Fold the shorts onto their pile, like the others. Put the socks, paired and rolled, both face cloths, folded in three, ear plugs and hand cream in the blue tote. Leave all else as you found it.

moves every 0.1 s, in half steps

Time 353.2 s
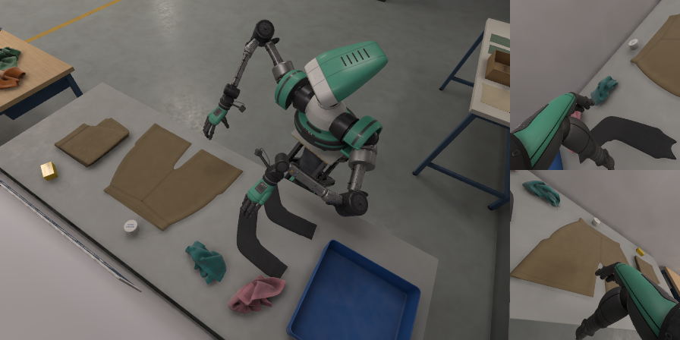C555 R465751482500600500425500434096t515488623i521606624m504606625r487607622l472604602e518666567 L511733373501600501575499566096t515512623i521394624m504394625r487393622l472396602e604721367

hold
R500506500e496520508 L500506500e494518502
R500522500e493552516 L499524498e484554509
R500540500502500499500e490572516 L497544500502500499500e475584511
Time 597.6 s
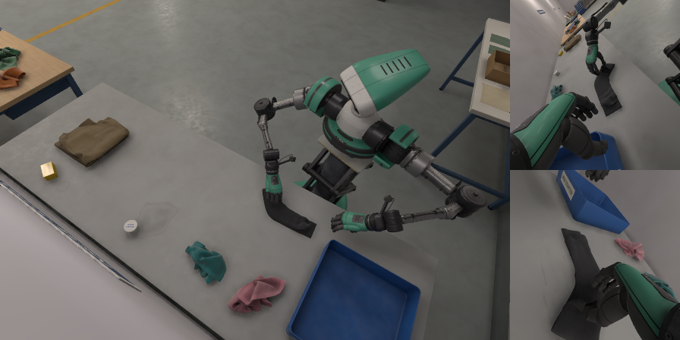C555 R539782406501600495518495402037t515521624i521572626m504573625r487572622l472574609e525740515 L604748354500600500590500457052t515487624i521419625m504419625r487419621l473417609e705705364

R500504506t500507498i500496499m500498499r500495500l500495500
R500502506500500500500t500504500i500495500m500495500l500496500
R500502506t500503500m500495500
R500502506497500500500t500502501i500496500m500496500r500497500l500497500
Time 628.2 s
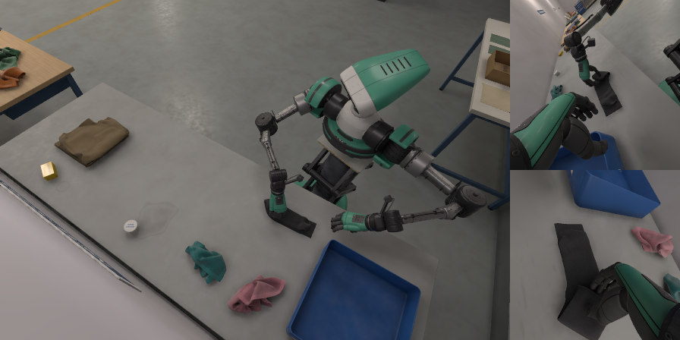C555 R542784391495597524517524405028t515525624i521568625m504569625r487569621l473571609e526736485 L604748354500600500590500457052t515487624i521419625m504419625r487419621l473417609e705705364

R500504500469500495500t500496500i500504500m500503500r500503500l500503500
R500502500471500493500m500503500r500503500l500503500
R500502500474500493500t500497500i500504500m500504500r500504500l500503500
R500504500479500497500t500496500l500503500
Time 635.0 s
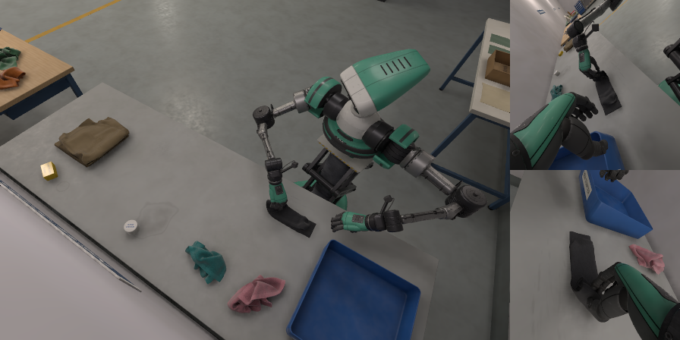C555 R542778396494599514537515408006t516538623i521558625m504560625r487555622l473557609e523736495 L604748354500600500590500457052t515487624i521419625m504419625r487419621l473417609e705705364

R514492483517478511500m500498500
R516492481519476513500
R517492480519474513500m500498499r500499500
R519494479520474512500t500508498l500499500
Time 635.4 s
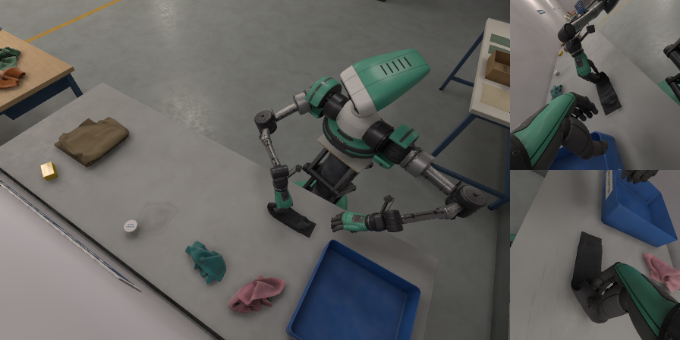C555 R545776393481595525551531420006t516538623i521558625m504559625r487555622l473556609e525731482 L604748354500600500590500457052t515487624i521419625m504419625r487419621l473417609e705705364

R520496480522476513500
R520496483520476514500
R520498483517476511500i499494498m500498499r500499499
R518500485517478511500
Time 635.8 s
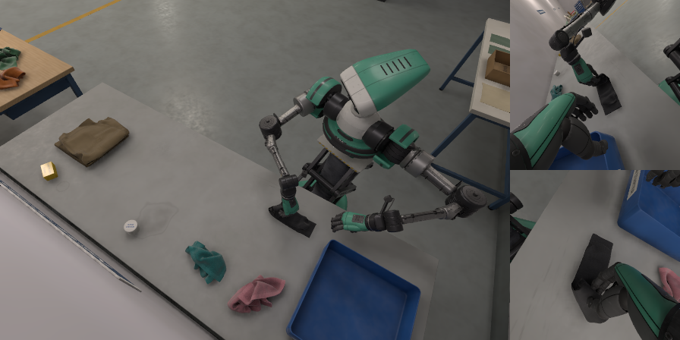C555 R548776389468588534560547436005t516538624i521558625m504559624r487554622l473556609e530727469 L604748354500600500590500457052t515487624i521419625m504419625r487419621l473417609e705705364

R517502486514480514500
R517508489513480515500
R515514490511482517500
R515518490511484517500
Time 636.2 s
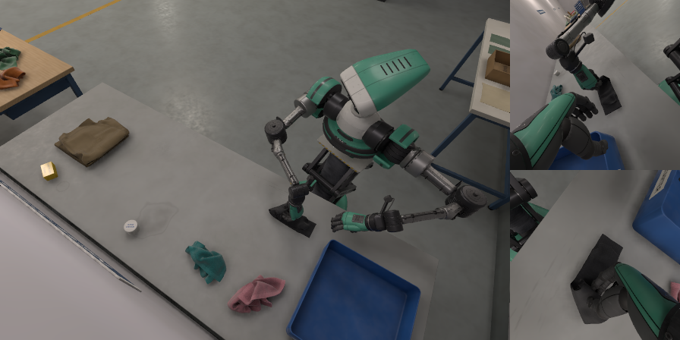C555 R551778387453580537562560450005t516538624i521558625m504559624r487554621l473556609e536725460 L604748354500600500590500457052t515487624i521419625m504419625r487419621l473417609e705705364

R515518490510484515500
R516518491510484515500
R515516493510484512500
R512514493509486511500t500508497
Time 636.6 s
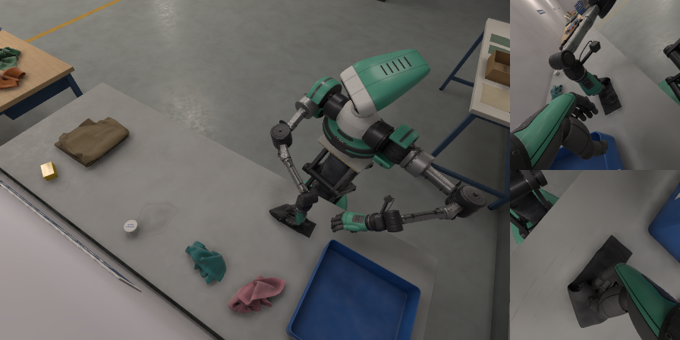C555 R554781385441572537561570462005t516538624i521558625m504559624r487554621l473556609e542724453 L604748354500600500590500457052t515487624i521419625m504419625r487419621l473417609e705705364

R510508494501492502500e508494491
R507502496495498491500
R506500498491500486500t500505498i500496499m500499500r500502500l499502500
R506498498490500485500t499498500i500501500m500502501r500506501l499506500
